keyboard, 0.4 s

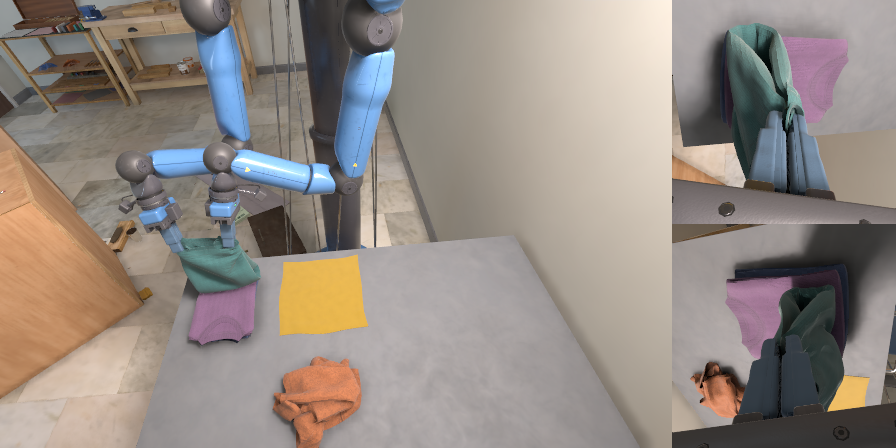R -460 625 519, 16 93 -33, -6 34 94, 6. L -323 624 529, -12 93 -34, 6 -34 -94, 6. Base. Camera 1643, -5 73 68, 100 6 0

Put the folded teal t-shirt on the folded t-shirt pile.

R> d2 f8 s32 i2 x1 L> d3 f9 s33 i2
